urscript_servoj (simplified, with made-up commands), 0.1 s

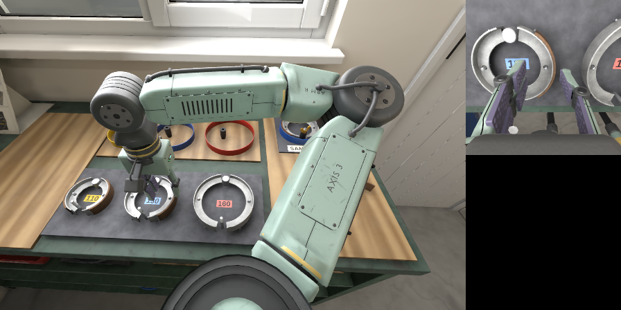R joints 38 108 -72 134 115 -90 100, 491 180 72, 0 0 -100, -1 -100 0, 46. Torso joints 564. Base. Camera 235 3 492, 67 3 -74, 4 -100 0
servoj([0.6557, 1.8823, -1.2585, 2.3324, 2.0096, -1.5726, 1.7385])
rq_move(157)
set_torso([0.564])
set_base([0.000, 0.000, 0.0000])

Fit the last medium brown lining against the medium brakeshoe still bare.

servoj([0.6812, 1.8924, -1.2016, 2.3210, 2.0555, -1.6073, 1.7213])
set_base([0.000, 0.000, -0.0005])
